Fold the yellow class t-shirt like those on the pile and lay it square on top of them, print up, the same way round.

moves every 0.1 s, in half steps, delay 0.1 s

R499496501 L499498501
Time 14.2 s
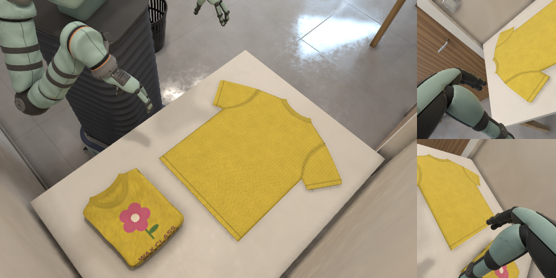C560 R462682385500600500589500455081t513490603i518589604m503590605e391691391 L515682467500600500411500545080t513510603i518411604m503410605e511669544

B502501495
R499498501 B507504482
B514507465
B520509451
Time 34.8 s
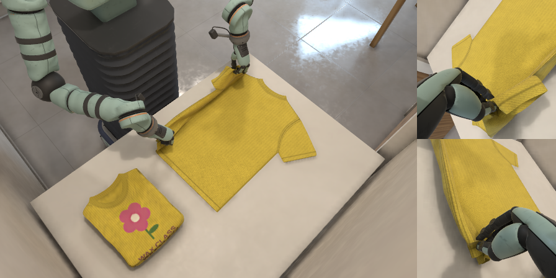C560 R477733383480595522595524482000t512536603i519545604m503545604e398695405 L538717443479595522442470576000t513464603i517453605m503457603e547671525

R511498488506500505500 L531502469506500505500
R512498487506500505500 L531506469506500505500
R512500487507500507500 L529510469507500507500
R511502488507500507500 L530514471507500507500
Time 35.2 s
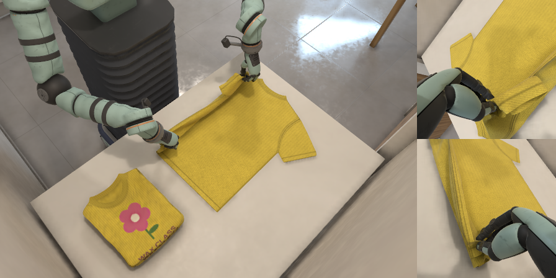C560 R480733380475593527594530484000t512536603i519544604m503545604e403692401 L546718436475593527443463574000t513464603i517453605m503457603e548670516

R509504487506500505500 L529520472506500505500
R508504488506500505500 L526522472506500505500
R510504490507502507500 L526524475507500504500
R510504490507502507500 L523526478507500504500
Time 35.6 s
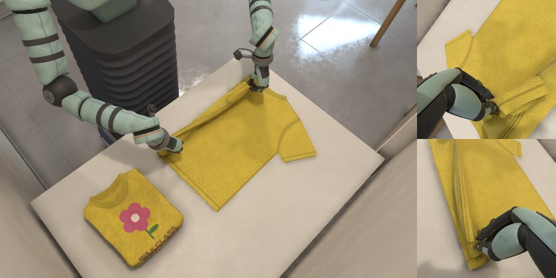C560 R483735377470590532592536485000t512536603i519544604m503545604e409690398 L552723429469589532446456571000t513464603i517453605m503457603e547669506

R508506491506500505500 L522528479506500505500
R507508493506500505500 L520530478506500505500
R507508493507500507500 L518534481506500505500
R505508494507500507500 L515534484506500505500
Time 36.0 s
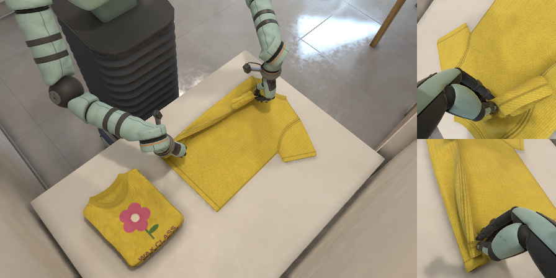C560 R485737375466586537590541487000t512536603i519544604m503545604e414687396 L557730424465586538448449569000t513464603i517453605m503457603e545669496

R504508496506500505500 L512534487506500505500
R503508497506500505500 L510534490504500504500
R501504499 L504520496
L500504500501500499500
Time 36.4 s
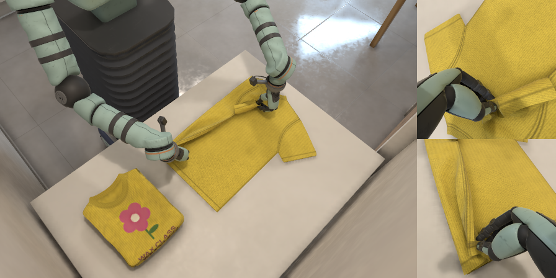C560 R486739374462582542588546490000t512536603i519544604m503545604e420685394 L560738421461582542451443566000t513464603i517453605m503457603e540668485

R497496503499500501500
R497496503
R499496501500500500500
hold
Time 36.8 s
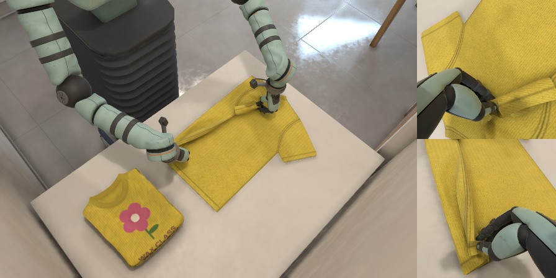C560 R486739374461582542588547490000t512536603i519544604m503545604e420684394 L560739421461582542451443566000t513464603i517453605m503457603e540668484

hold
Rt504522489i498484492m501493497 Lt503477488i499518492m501505498
R499496501t502511496i498492497m501498499 L499494501t502488495i500510496m501501500
R497494500t501497501i499503500m500504501 Lt500503500i500499499m500494501
R499494499t501493502i501505501m500504501 L499494501t499506501i499497500m500495501
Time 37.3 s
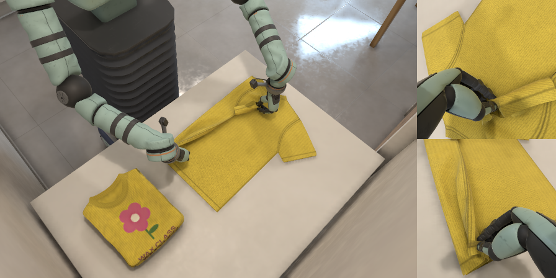C560 R486739374461582542588547490000t511536603i517545605m504546604e420684394 L561739421461582542451443566000t513464603i519453605m504456604e540668484

R500494500t502488501i501509500m500508501 L500494500499498501500t499512501i499493500m500490501
R500494500500498500500t501492502i501505501m500503501 L500494500t500510502i499495501m500494502
R500494497t500493500i500506500m500505500 L500494500500500500500t500508501i500494500m500493501
R500492497t500497500i500502500m500502500 L501492499t500503500i500497500m500497500
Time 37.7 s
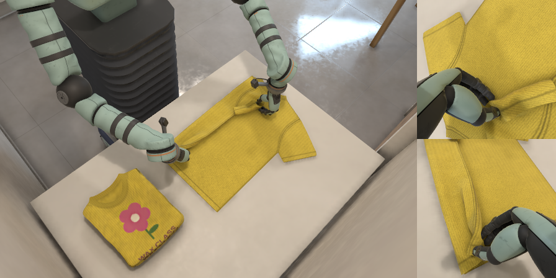C560 R486739373461582542588547490014t513526605i518553605m504552605e421684393 L561738420460582542451443566014t513474604i517447605m503447605e540668483

R500492494496500496500t500498500i500502500m500503500 L503492497496500496500t500502500
R500492492491500492500t500498500i500502500m500502500 L505492494491500492500i500499500
R502492489488500489500 L508492491488500489500
R504492484488500489500m500501500 L511492488488500489500t500501500i500499500m500499500
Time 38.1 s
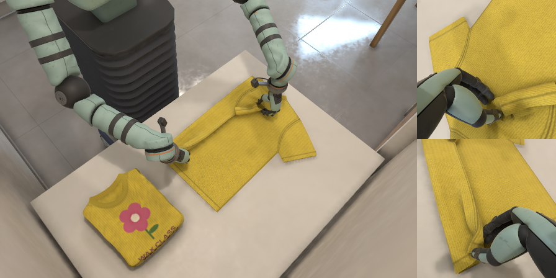C560 R487738371464585538590543489019t513524605i518555605m504555605e420684393 L562737419464585538448448568019t513477605i518445605m503445605e540668484

R505492480488500489500m500501500 L514492485488500489500
R506492479490500490500t500499500i500501500m500501500 L515490484488500489500t500501500i500499500m500499500
R509492481490500490500 L512490487490500490500
R509492484490500490500 L510490490490500490500
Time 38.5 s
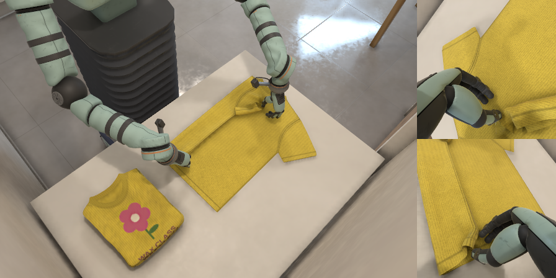C560 R489737366471590531593535485021t513523604i518556605m504556605e418684393 L566736415471591531445458572021t513477605i518444605m503444605e541668486

R504494493493500493500 L504492496
hold
R499496501
hold
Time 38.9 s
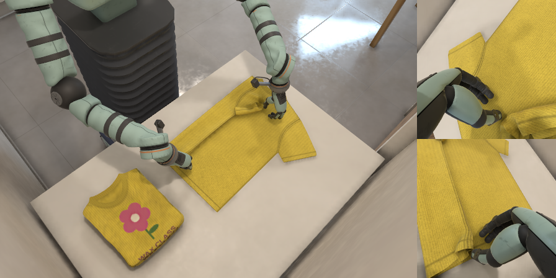C560 R490736364474593527594531484022t513522604i518557605m504556605e417685393 L567736414474593527443462573021t513478605i518444605m503444605e542668487

hold
hold
R495490509494510495500t500501500i500499500m500499500 L492490512493504493500t500499500i500501500m500501500
R489484515488518489500t500502500i500498500m500498500 L484484520487506488500t500498500i500502500m500502500
R486482517485520489500t500505499i500497499 L480482525487506488500t500495499m500501500
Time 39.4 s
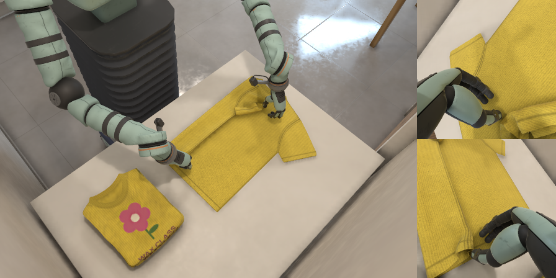C560 R490735365478594526594528478021t513523604i518556605m504556605e415686393 L566735415478594525443467575020t513477605i518444605m503444605e542669490

R486484517485520489500t500502500i500498500m500498500 L478484526487506488500t500498500m500501500
R488488516485522489500t500503500i500498500e470526535 L477490525487506488500t500497499i500502500
R488494516485522489500t501507498i500496499m500498499 L478494523487506488500t501493498i500504499m500502499
R488498519487524491500t500501500i499500500m500499500 L475496526485508489500t500499500i500501500m500500501
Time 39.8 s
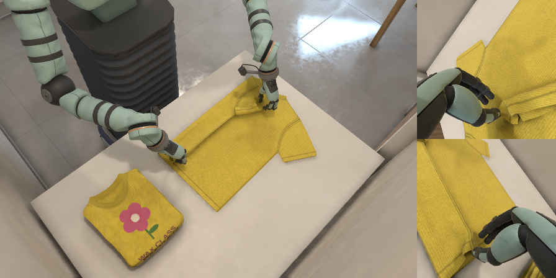C560 R487733368490598517591516461015t513526604i518554605m504554605e406692400 L562733420488598516444481581015t513474604i518446605m503445605e544673503

R488498522486528492500t500504499i500497499m500498499 L471498531484508488500t500496499i500502499m500501500
R487500526486530492500t499497501i500501501m500500501 L470500535483506489500t500503501i500499500m500499500
R485502527486530492500t500501500i500499500m500499500 L467502535481506491500t500497499i500503499m500502499
R485504525484530493500t500498501i500501501 L469504534483508489500t500503501i500499501m500502500
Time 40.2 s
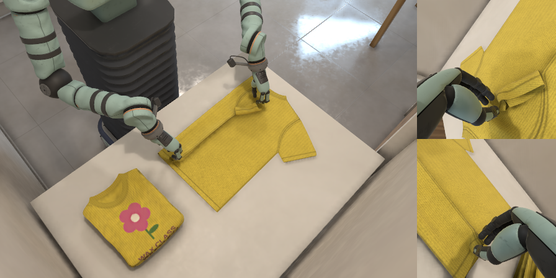C560 R485733373499600508581506441011t513528604i518552605m504553605e400697411 L557733426498600503447496585012t513471604i518448604m503446605e543676516

R488506522484530493500t500502500i500499500e486514547 L471506531484508491500t500499500m500501500
R491506519486530492500t500499500e485508530 L478508523484506491500t501493498i500503499m500502499
R493506513487528493500t500499500e488504519 L485508516484506491500t500501500i500501500m500500501
R496508507490522496500e495502509 L492508509490504493500t500495499i500504499m500502500
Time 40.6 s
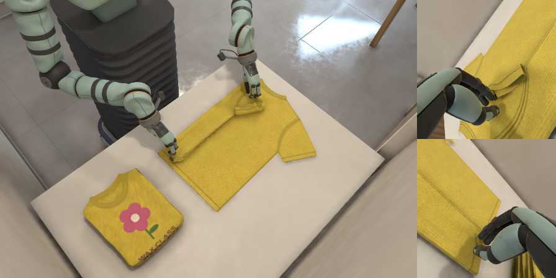C560 R483735377505600496565494424011t513528604i518552605m504552605e397700421 L552735432505599491452511587007t513469603i518450604m503448604e539680528

R497510503493514496500e497500503 L497510503t499505502i500498501m500500501
R497512500496510496500e497500500 L499514499t500499500i500501500
R497514500497510497500e499500499 L497516500t500505501i500498501
R497518500496510499500e500500497 L497518500
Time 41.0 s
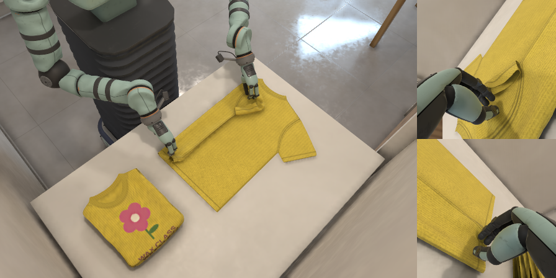C560 R483738377507599491556489418012t513527604i518551605m504552605e395700422 L551738432507599488454514587008t513470604i518450605m503448605e536681530

R499516501496510499500e500498497 L499518501
R499508501
L499500501
hold
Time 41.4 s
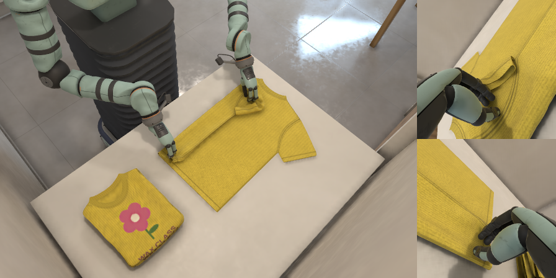C560 R483741377507599488551486415012t513527604i518551605m504552605e396700422 L551741432507599488453514587012t513473604i518449605m503448605e535683530

hold
Rt500499500i500501500m500501500
L499498501
L499500501
R499498501 L497500500
L497500500
hold
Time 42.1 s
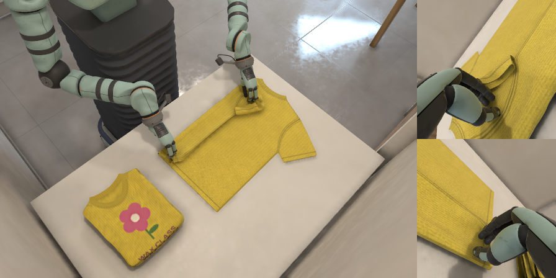C560 R483741377507599488551487415014t513526604i518552605m504553605e396700422 L551742432507599488453514587012t513473604i518449605m503448605e535683530

Rt500498500i500502500m500501500 L499500499t499503501i500497500m500498500
R500498497503502500500 L500498497501500501500
R501498496504502501500t500496500i500503500m500503500 L503498497504502504500t500504501i500497500m500497500
R503498494506500503500i500503500m500503500 L503500497506502503500t500506500i500496500m500496500
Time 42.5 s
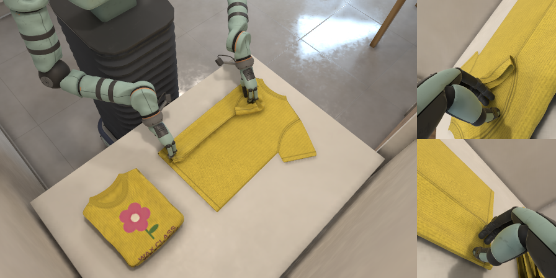C560 R483741377507599489551487415016t512525604i518554605m504554605e396700422 L551742432507599488453514587014t512474604i518447605m503447605e535683529

R503498494t500497500i500503500m500503500 L504500496506500503500t500505500i500498500m500498500
R503496494503500503500t500496500i500504500m500504500 L503500494t500509500i500496500m500496500
R501496496 L501498496503500503500t499507500i500498500m500498500
R501498496501500501500t500495500i500504500m500505500 L501498496t499510500i500495500m500494500
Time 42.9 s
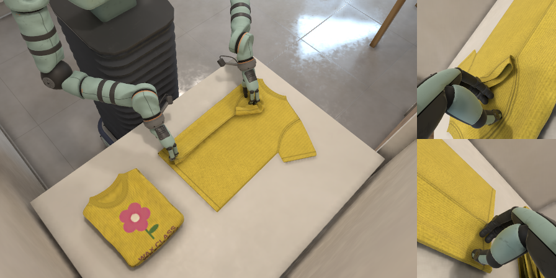C560 R484741376505600493551491414023t512522604i518557605m503557605e398700420 L552742431504600492454509588022t513478604i518444605m503444605e537681527

R501500496503500500500t500497500m500503500 L503498497503500500500t500507500i500498500m500497500
R501500496503500500500t500495500i500505500m500505500 L503500497t500510500i500494500m500494500
R501498496501500501500t500497500i500503500m500502500 L501500496501500501500t500507500i500497500m500497500
R501496496501500501500t500495500i500505500m500505500 L500498494t499510500i500494500m500494500
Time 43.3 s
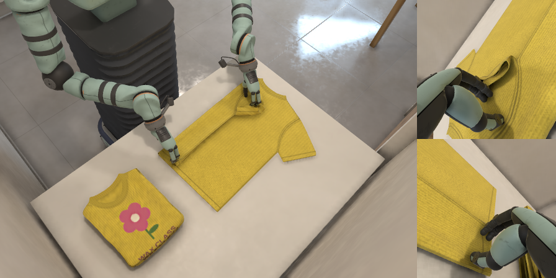C560 R484742375504600494551493414032t512517604i518561605m503562605e399700419 L553742430503600494454507588033t513485604i518440605m503439605e538681525

R504498496t500497500i500502500m500502500 L501500496t500507500i500497500m500497500
R503498497501500501500t501494500i500505500m500506500 L501500496501500501500t500509499i500494500m500494500
R501498496t501498500i500502500m500502500 L500500497t500506499i500496500m500497500
R501500496t500494500i500506500m500506500 L501500496t500509499i500494500m500494500
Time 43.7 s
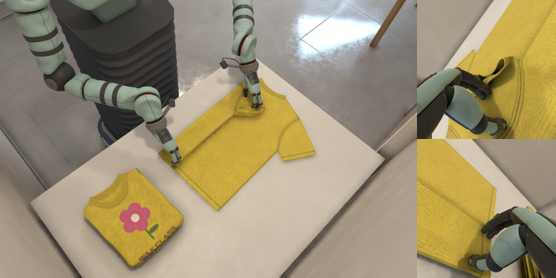C560 R485742374503600496551495414040t512513604i518566605m503566605e401699419 L553742428502600495454505588045t513492604i518434605m503434605e539680523

R501498496t500498500i500502500m500502500 L501498496m500495500
R501498496t500493500i500507500m500506500 L501498496t500509500i500494500m500493500
R501498496501500501500t500497500i500503500m500501500 L501498496500500500500m500494500
R501498496t500491500i500509500m500506500 L501498496t500507500i500495500m500495500
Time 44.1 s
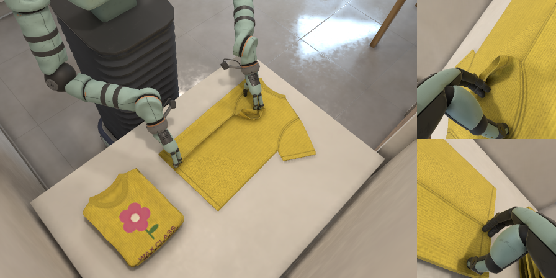C560 R486742373503600496551495414049t513509604i518570605m503570605e401699418 L554742427502600495454505588057t513498603i518429605m503428605e539680522

R501498496t500495500i500504500m500501500 L501500496t500506500i500496500m500496500
R501500496t500490500i500507500m500507500 L501500496501500499500t500506500i500495500m500496500
R501500496t500494500i500501500m500503500 L500498497t500505500i500496500m500496500
R503498497t500490499i500505500m500507500 L501498496500500500500t499506499i500495500m500494500
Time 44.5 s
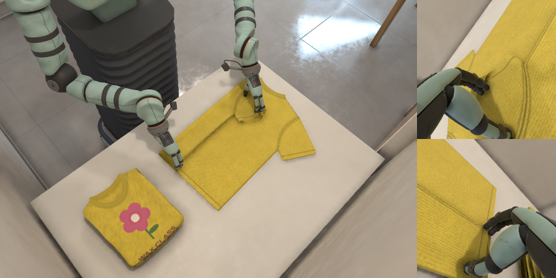C560 R486742372502600496551496414061t513502604i518577605m503574605e402699417 L555742426502600496454504589068t513504604i518423606m503423605e539680520

R503498497t500492499m500505500 L501498496i500496500m500494500
L501498496t500505499i500496500m500493500
L501500496t500504499i500497500m500494500
Rt501500500 L501498496t500504499i500496500m500494500
